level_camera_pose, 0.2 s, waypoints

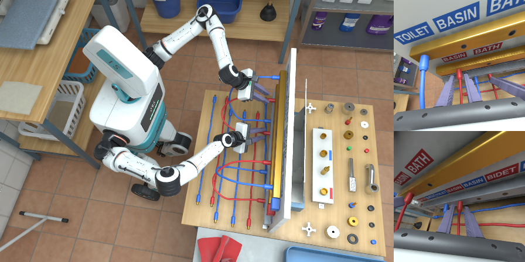R 197 1275 579, 71 59 38, -13 64 -75, 28. L 212 1157 702, 66 76 2, -16 17 -97, 28. Base. Camera 2159, -7 90 43, 100 8 0
R549819395571559538487564425028 L553789425566576502484517403028 B500500500

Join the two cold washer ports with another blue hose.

R544814394571559538487564425028 L546782426565576502484517403028
